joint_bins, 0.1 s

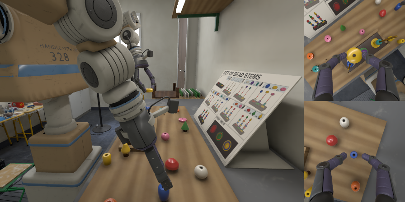R joints 104 50 -124 105 -46 -12 -144, 469 -327 81, 38 10 -92, 26 -97 1, 37, tips 0 -27 146, 0 27 147. L joints 115 8 -105 108 -63 -3 -114, 410 29 200, 33 -22 -92, -57 -82 -1, 36, tips 0 26 146, 0 -27 146. Torso joints 507. Base. Camera 465 -577 300, -6 97 -25, 100 6 -2

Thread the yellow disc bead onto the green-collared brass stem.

128 128 128 128 128 128 128 75 128 128 128 128 128 128 129 124 131 127 127 131 130 44 128 129 129 128 126 129 128 128 128 128
